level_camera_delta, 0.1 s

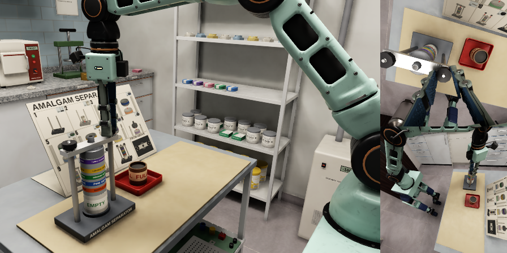R -197 250 693, 0 100 0, 6 0 100, 31. Base. Camera 502, 1 33 94, 100 -4 0

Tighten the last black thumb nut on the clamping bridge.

R499500501499560501494 B500500500
